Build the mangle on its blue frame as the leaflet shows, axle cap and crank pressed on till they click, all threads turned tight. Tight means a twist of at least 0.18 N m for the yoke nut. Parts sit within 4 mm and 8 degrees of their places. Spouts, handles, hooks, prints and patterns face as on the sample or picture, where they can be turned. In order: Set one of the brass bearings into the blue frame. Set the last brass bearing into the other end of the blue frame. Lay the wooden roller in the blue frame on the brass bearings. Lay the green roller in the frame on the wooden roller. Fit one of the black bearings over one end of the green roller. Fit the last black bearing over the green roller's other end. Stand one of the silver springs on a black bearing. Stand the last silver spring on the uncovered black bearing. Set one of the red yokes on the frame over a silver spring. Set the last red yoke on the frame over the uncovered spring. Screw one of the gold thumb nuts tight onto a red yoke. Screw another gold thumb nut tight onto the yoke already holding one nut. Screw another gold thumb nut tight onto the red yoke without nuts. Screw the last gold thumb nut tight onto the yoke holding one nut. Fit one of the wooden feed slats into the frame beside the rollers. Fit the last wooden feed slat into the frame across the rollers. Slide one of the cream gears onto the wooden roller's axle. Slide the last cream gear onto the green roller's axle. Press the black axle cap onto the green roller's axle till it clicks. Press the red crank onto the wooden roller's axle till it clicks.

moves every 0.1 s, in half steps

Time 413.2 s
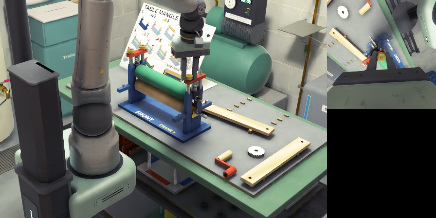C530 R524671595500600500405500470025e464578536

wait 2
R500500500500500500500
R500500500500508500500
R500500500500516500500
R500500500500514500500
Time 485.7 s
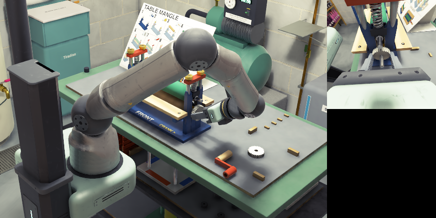C530 R533703596439550561571499571047e523611513

hold
hold
R498500501501500502513
hold
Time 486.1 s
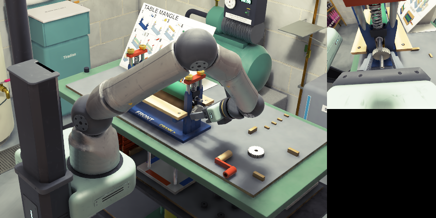C530 R533703596439550562571499571060e523611513

hold
R500500497
hold
hold
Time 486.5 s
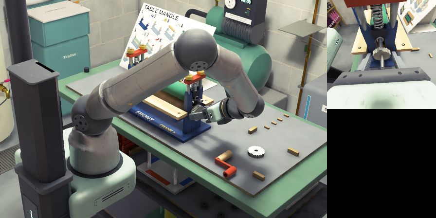C530 R533702596439550562571499571060e523611513

hold
R511494488
R525486477496500498500
R542480469481500489500
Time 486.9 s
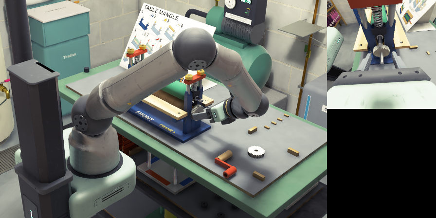C530 R537701593440553560571500571060e522611512

R553478467464502478500
R562482468449502469500
R571488467443504464500
R577500464440506461500
